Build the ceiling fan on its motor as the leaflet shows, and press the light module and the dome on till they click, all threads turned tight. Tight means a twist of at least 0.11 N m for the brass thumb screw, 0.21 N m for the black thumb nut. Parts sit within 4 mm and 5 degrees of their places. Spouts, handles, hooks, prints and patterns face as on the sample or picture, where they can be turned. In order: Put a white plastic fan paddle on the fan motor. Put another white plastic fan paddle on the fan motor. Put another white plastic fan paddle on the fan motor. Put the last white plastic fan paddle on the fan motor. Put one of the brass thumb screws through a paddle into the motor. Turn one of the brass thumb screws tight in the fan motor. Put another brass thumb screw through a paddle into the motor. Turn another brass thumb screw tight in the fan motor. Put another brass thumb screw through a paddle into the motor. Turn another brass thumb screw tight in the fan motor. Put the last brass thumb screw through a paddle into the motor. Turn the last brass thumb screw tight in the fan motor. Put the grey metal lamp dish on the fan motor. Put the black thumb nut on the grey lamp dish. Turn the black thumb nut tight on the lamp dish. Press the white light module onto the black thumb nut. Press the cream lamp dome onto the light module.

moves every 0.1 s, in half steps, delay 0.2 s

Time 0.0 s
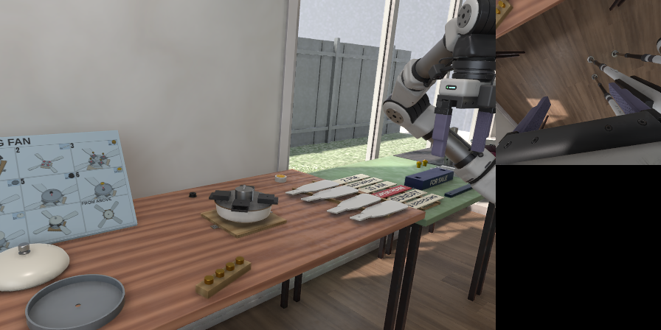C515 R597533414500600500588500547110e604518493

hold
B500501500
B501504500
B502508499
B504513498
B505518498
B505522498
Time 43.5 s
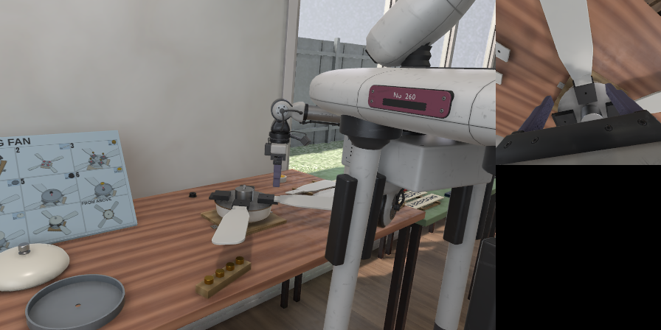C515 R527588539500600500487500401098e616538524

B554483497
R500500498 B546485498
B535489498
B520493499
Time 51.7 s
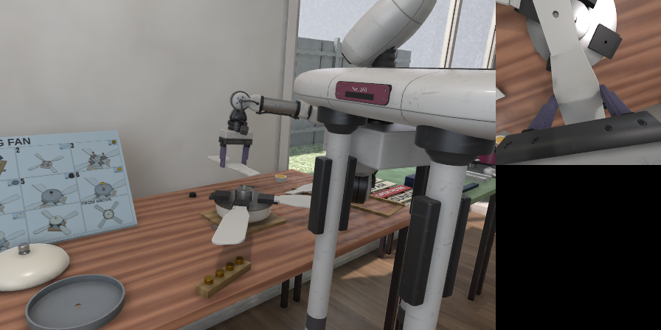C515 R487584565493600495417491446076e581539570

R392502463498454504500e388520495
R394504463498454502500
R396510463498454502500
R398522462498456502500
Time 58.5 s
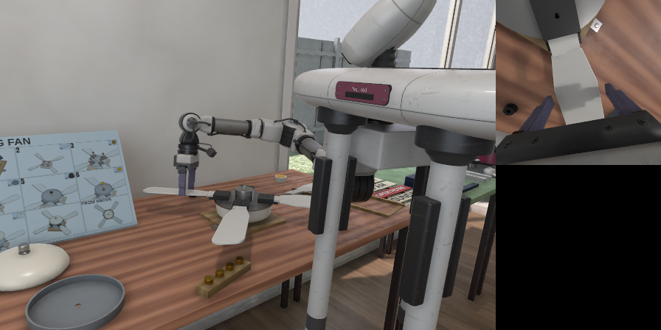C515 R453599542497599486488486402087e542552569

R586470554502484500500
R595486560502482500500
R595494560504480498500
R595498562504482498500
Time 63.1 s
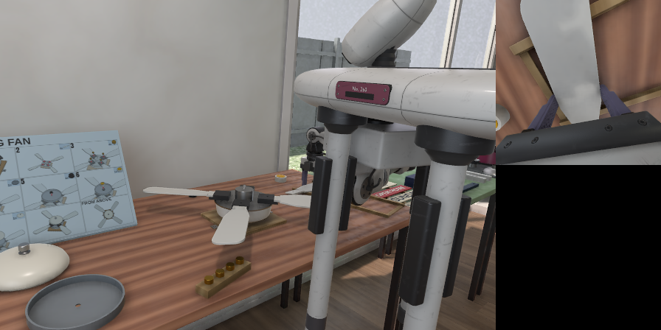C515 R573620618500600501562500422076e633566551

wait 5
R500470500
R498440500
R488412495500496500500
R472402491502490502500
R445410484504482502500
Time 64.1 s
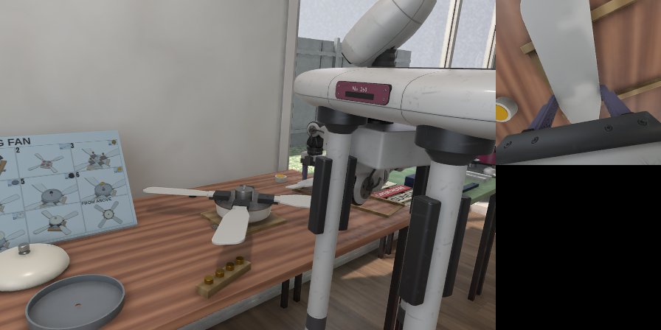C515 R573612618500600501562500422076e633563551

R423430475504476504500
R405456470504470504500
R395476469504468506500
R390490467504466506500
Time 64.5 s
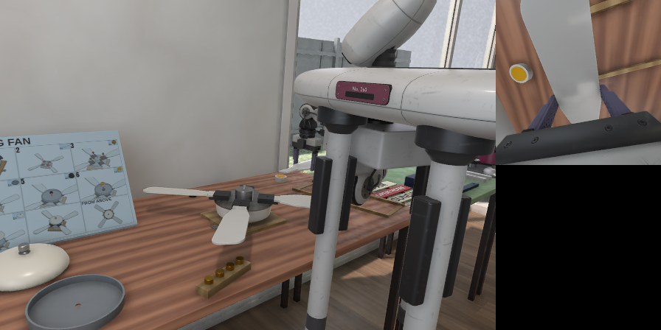C515 R560595614498600503573504432076e629554553

R390498465502466506500
R390502465502466506500
R390504465502466508500
R392512467502466508500
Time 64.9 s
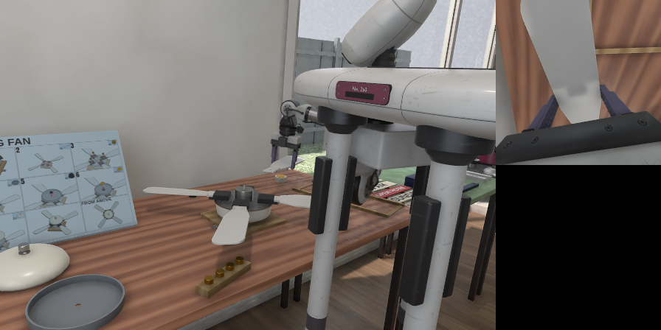C515 R537593607493600504588508452076e619553560

R400520468502468508500
R427530477502478506500
R457534486502488504500
R482522495500494502500
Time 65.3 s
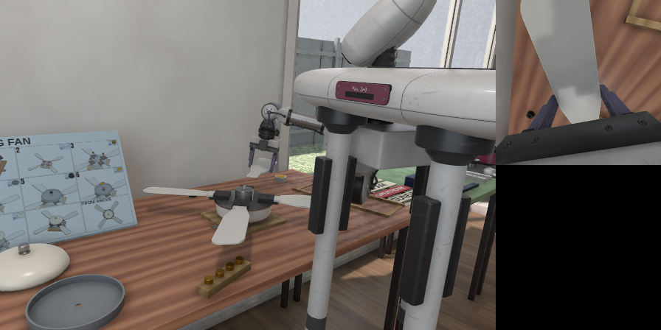C515 R515596600487599504596513475076e607555567

R496508498
hold
hold
hold
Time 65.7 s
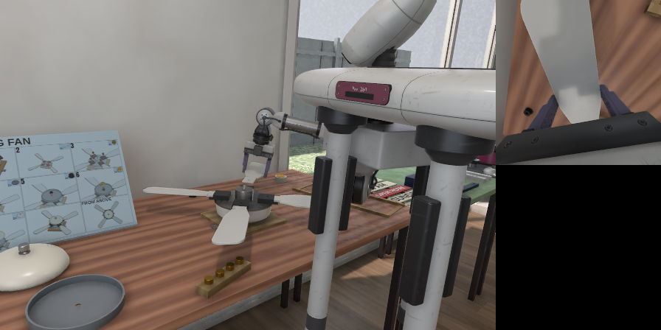C515 R511600598486599503597515479076e603558569

hold
R500500500
R500504498
R498510496
R500510496
R500510494502500500500
R500508492
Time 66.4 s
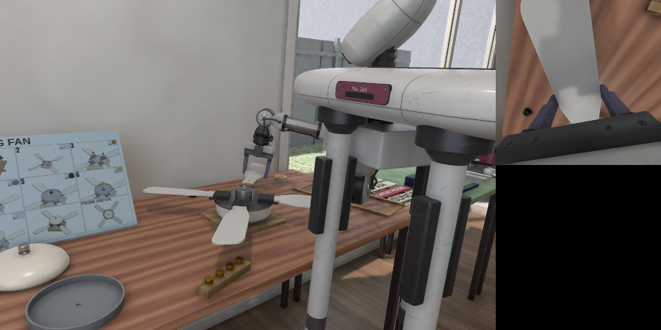C515 R511602598486599504597515478076e604559569

R500508492
R500504492
R500502490
R502500490
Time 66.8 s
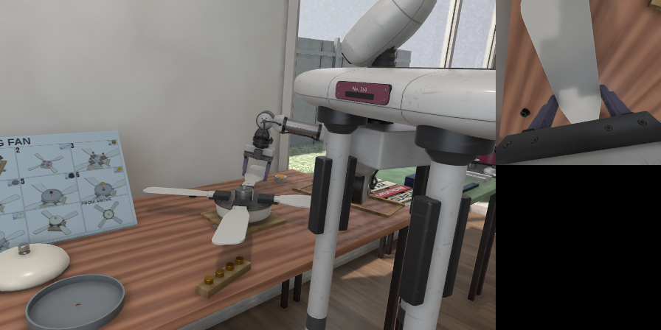C515 R511603597486599504597515478076e604559569

R506498492
R506498494
R500498494500496498500
R494498492500490498500
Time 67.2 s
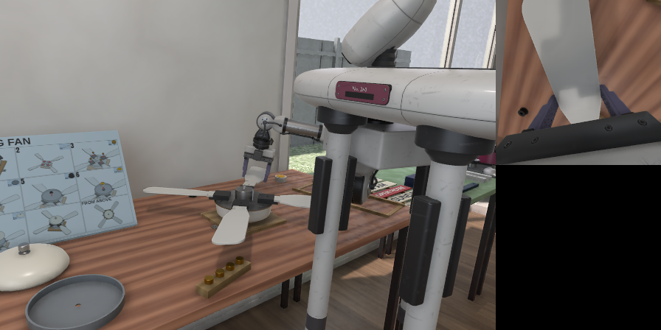C515 R511604595486599505596515478076e605559569

R490498494498488500500
R492498494498490500500
R492498492500490500500
R490498492500492500500
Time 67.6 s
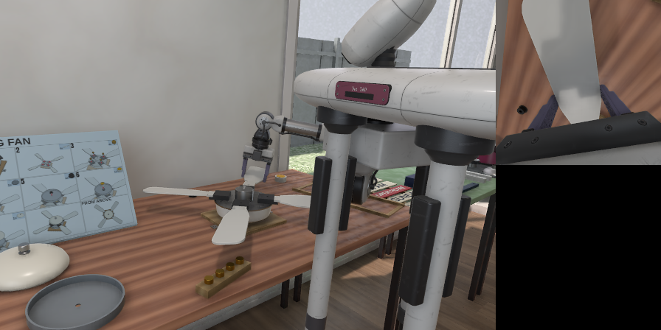C515 R510604594486599504597515481076e604559569

R490498492500492500500
R492498492500494500500
R496498490
R498498490
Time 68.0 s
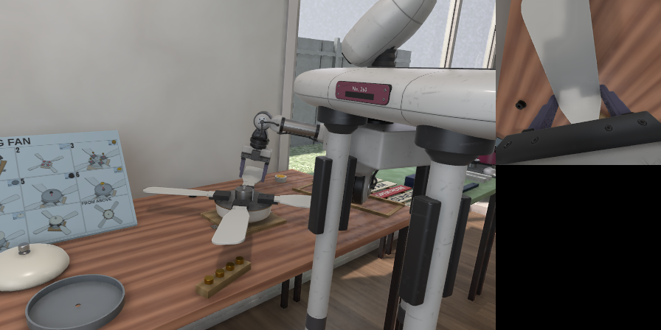C515 R508603593486599503598515486076e603559570

R499500488
R499500488
R499500488
R499498488
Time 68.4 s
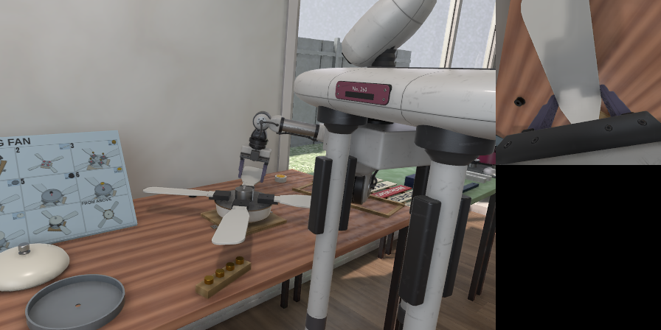C515 R507603590486599503598515488076e602559570

R499498488
R497500488
R497500488
R499500488
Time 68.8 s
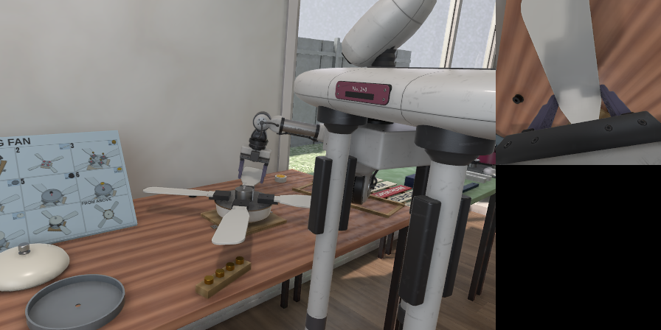C515 R507603588486599503598515487076e603559570

R500498490
R500498490
R497498488500498500500
R497500488
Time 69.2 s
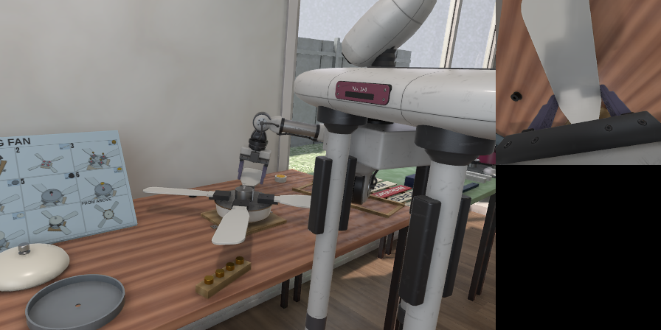C515 R507603585486599503598515487076e603559569

R499500488
hold
hold
R500498500500500500500
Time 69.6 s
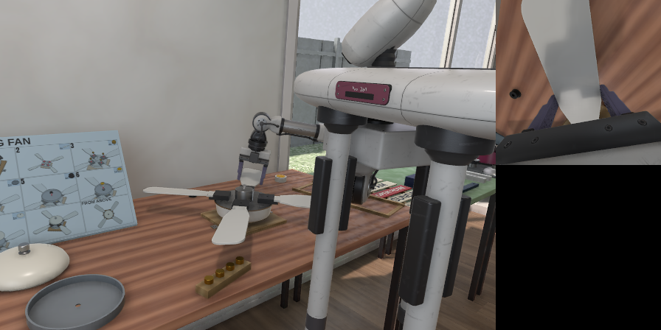C515 R506603584486599503598515488076e603558569

hold
hold
hold
R500500498500500500520
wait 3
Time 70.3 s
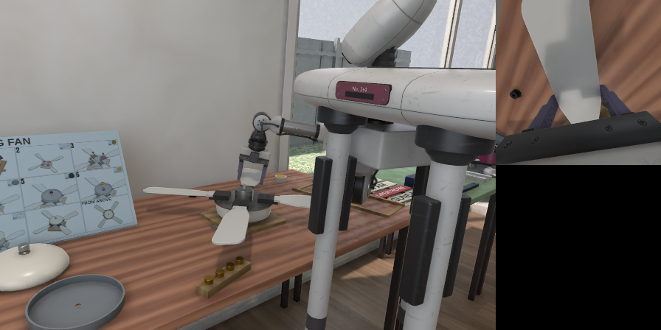C515 R506603584486599504598515488076e603558569

hold
hold
R500500500500500500460
R500480498498500500460
R500454492498500500460
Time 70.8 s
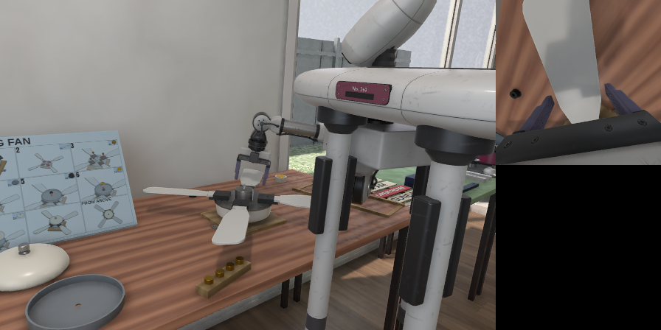C515 R506603583486599504598515488096e603558569

R497434474500502498500
R492426448500504498467
R487440423500508498500
R484462403500510496500
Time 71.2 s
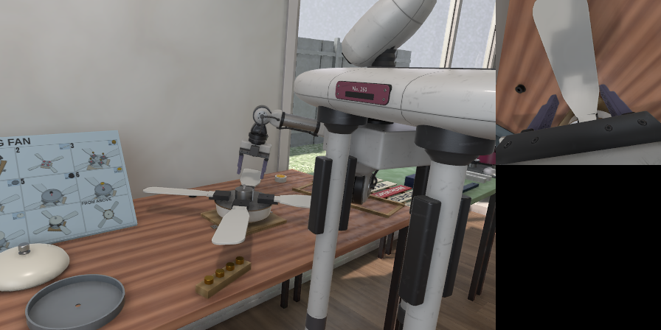C515 R506595581486599503598514487070e602554569

R483482395498510496500
R483494391498510498500
R481500391498510498500
R481500391498510496500
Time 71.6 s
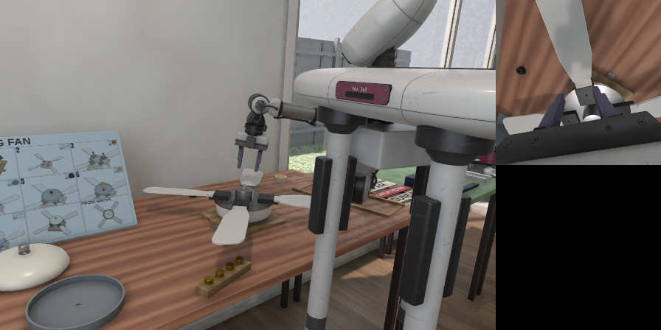C515 R503586562488599504597512481052e598545568

R481500391498510496500e442472503
R481500391498512498500e428494511
R481500391498512498500e418498512
R481502391498510498500e406502508
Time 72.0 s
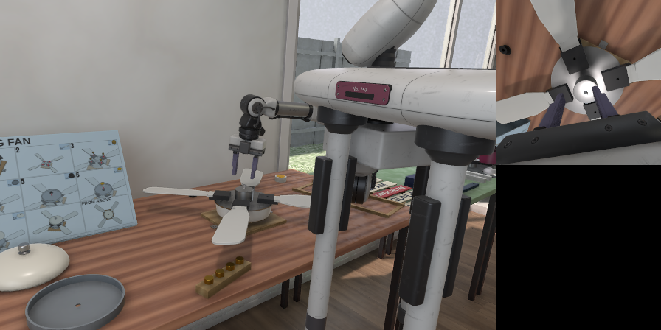C515 R499586538491600504596510473052e588538568

R481500391498510498500e398498501
R483500391498512496500e390500495
R481500393498512496500e387494485
R481502391498510498500e383498477
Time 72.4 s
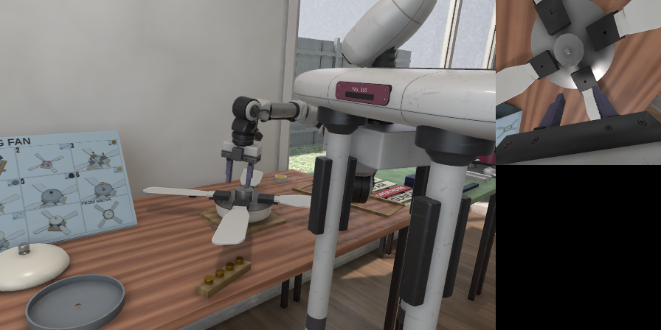C515 R495586515492600504594508466052e568537570

R481500391498510498500e382496467
R481500391498510498500e380502457
R481500391498512498500e384502447
R481500391498512498500e385508439
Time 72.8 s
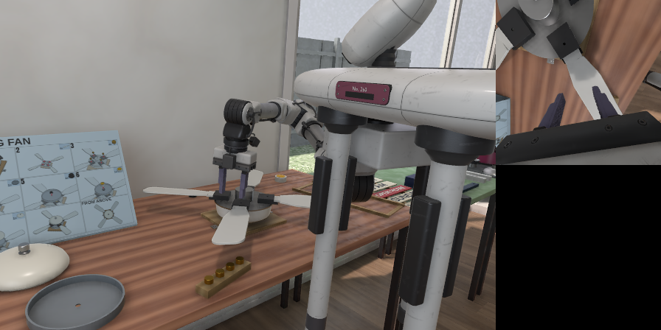C515 R491586491495600503591506458052e543536564

R481500391498510498500e397496429
R481500391498510498500e408492422
R481504391498510498500e408508418
R483510391496510498500e416512414
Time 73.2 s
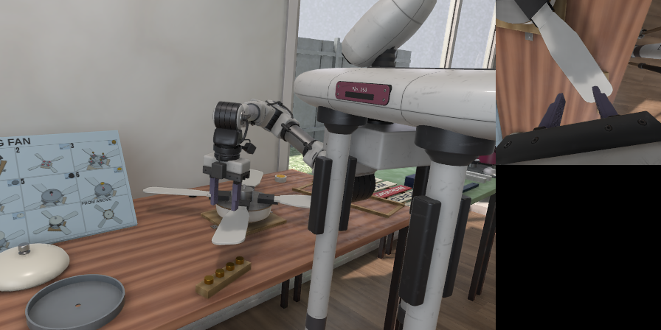C515 R487586468497600503587504451052e519536551

R483526395496510498500e432504415
R484540401498510498500e444500416
R486560419498508498500e453514430
R489578438498506500500e462526448
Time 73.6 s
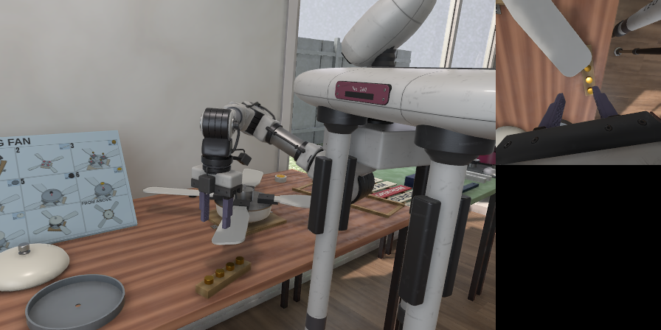C515 R483588445499600501583501444052e501536532

R492578464498504500500e473534471
R497564486
R500540498
hold
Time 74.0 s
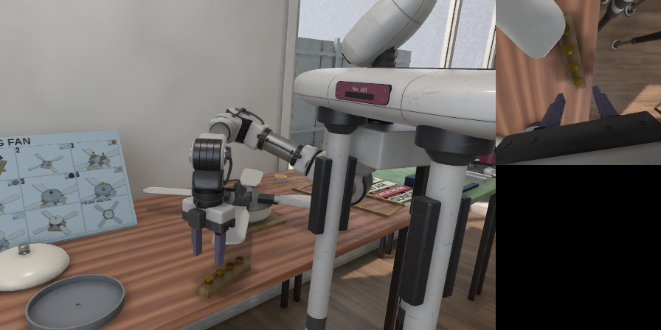C515 R481603431500600501580500440052e493541520

hold
hold
hold
hold
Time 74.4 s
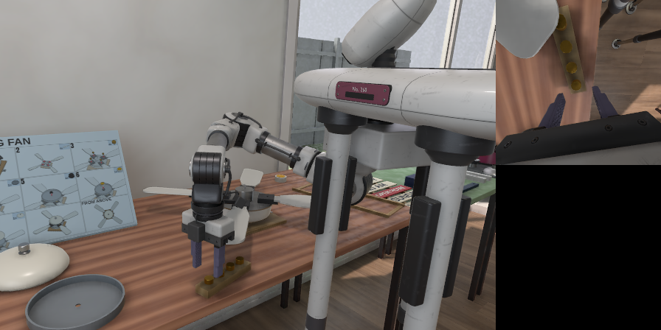C515 R481608431500600500580500440052e492543520

R498520502
R496540502
R496546502
R498540500
R500534500
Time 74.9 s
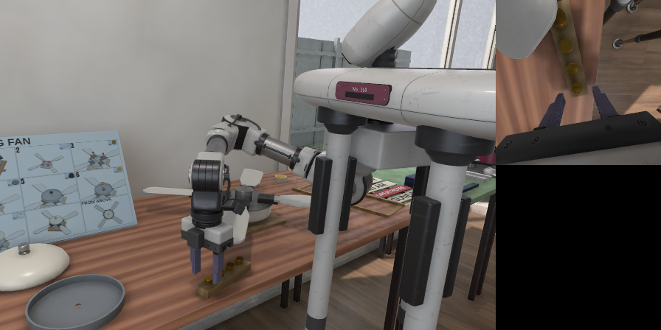C515 R480613431500600500580500440052e491545520

R500530500
R500518500
hold
hold
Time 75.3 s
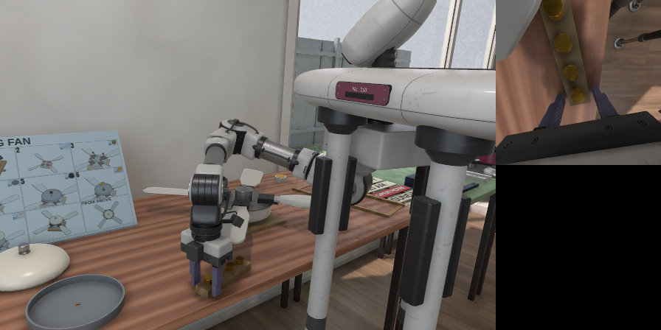C515 R480620431500600500580500440052e490549519

R500500500500500500460
R500500500500500500460
R500500500500500500460
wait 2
R500500500500500500462
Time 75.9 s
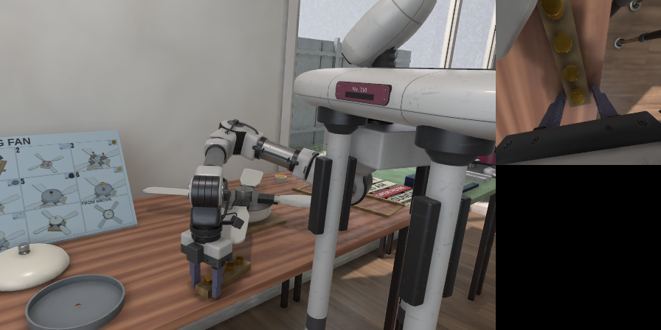C515 R480621431500600500580500440045e490549519

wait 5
R496500496500506500500
R490500494500512500500
R484500493500516500500
R482500491500518500500
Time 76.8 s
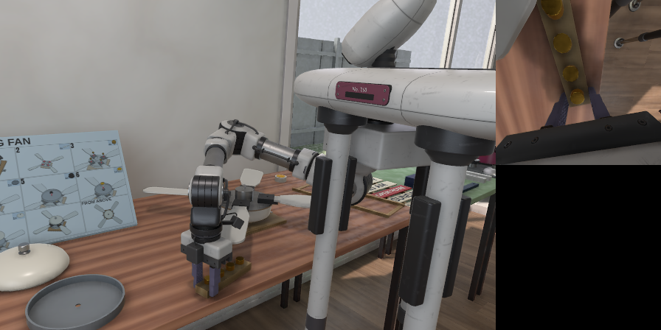C515 R480621431500600500579500439037e490549519

R483500489500518500500
R483500489500518500500
R484500491500518500500
R484500493500518500500
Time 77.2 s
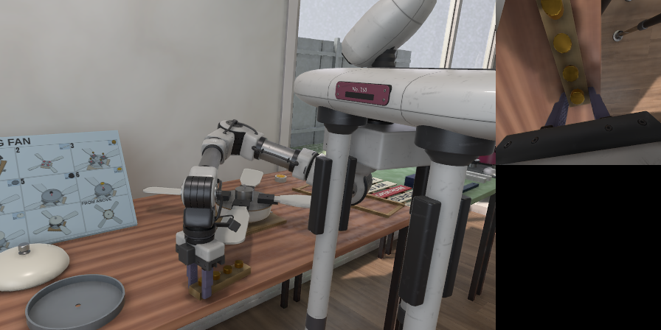C515 R476621429500600500571500429037e489549517

R484500493500516500500
R488500493500512500500
R492500494500508500500
hold
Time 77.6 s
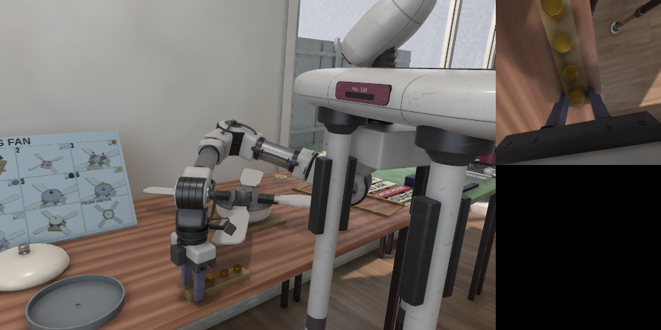C515 R473621427500600500561500421037e488549515

hold
hold
R500500500500500500510
R500500500500500500506
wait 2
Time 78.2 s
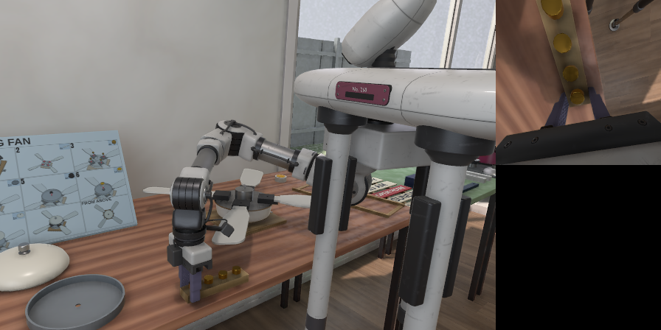C515 R472621427500600500558500419037e488549514

R502494502
R506486506
R508480506
R508480506
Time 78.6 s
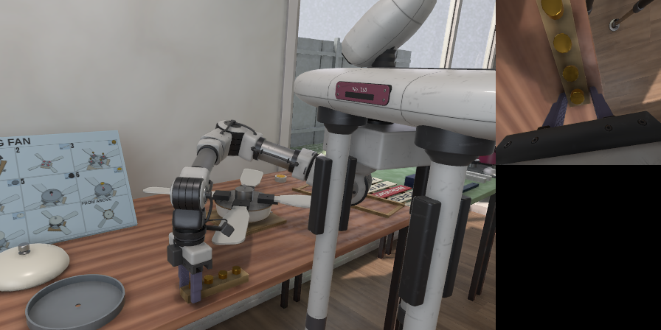C515 R472620427500600500558500419043e488548514

R506486504
hold
hold
R500500500500500500471
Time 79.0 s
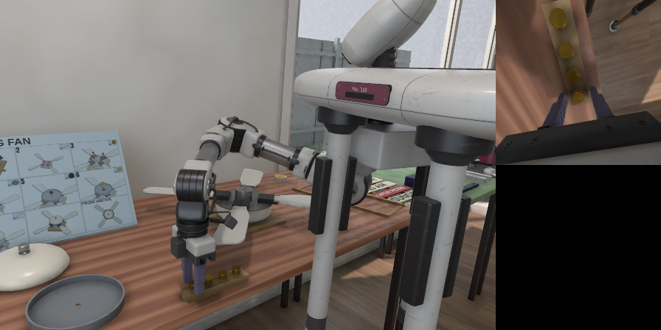C515 R473616428500600500558500419043e489546516

hold
hold
hold
hold
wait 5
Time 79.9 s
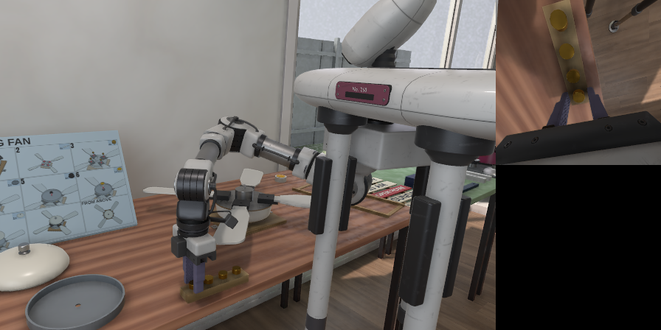C515 R473616428500600500558500419026e489546516

hold
R500500500500500500493
R500500500500500500504
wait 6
R500474500
R500444500
R500418506500496500500
R503404514500492500500e513480515
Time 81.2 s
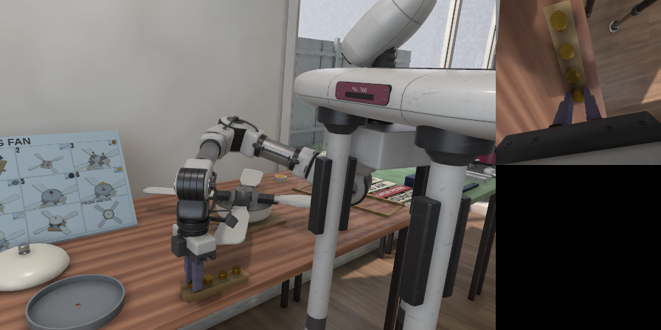C515 R473614428500600500558500419020e490545516

R507400530500484500500e511498526
R510406546500476500500e518496535
R515422565502466500500
R520440583502456500500
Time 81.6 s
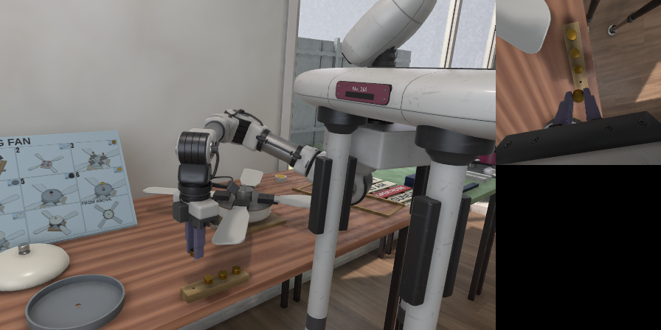C515 R474595431500600500563500423020e492541519

R522464595500450500500e550500582
R523484603500446498500
R523496605502444498500
R523500605502442498500e572512585
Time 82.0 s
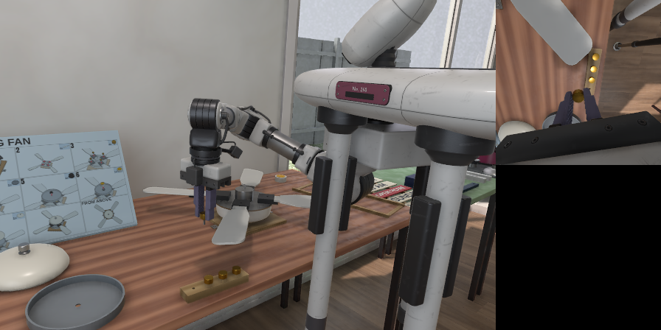C515 R478582447499600500583500445020e500540533

R525500605502442500500e590494584
R527500605500444500500e598494578
R525500605500444498500e599498570
R523500607502444498500e601504562
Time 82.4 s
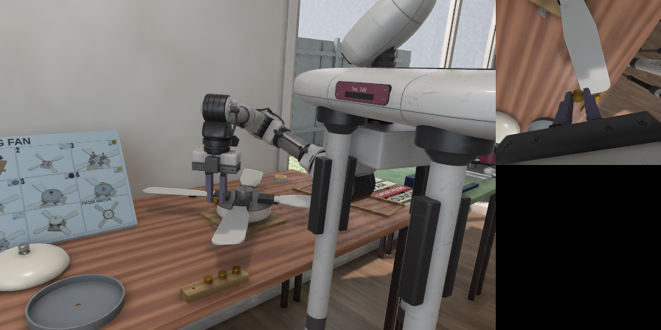C515 R483581470500600500599500484020e515543551

R525500605502442500500e604504553
R525500605500442500500e606506545
R525500605500442500500e612494533
R525500603502442500500e607496525
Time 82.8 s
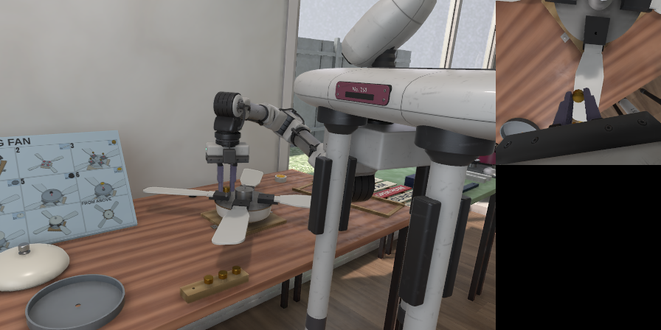C515 R488581492500600500597500525020e537544565

R525500603502444500500e603498517
R523500605500444500500e600494508
R523502605500442500500e596494502
R525502605502442500500e584504500
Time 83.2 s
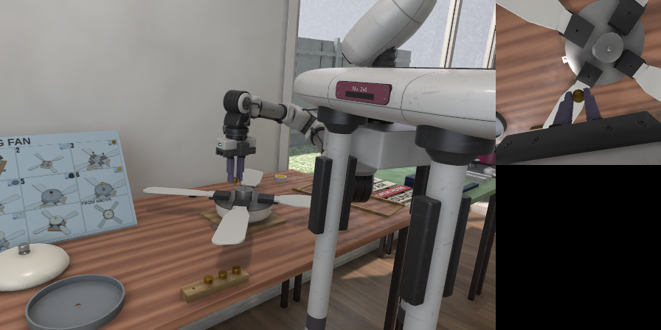C515 R494581515500600500578500562020e560544571

R525506603502442500500e576504497
R523512603502444500500e572500493
R520526597502448500500e560506493
R520538585500452500500e542528500
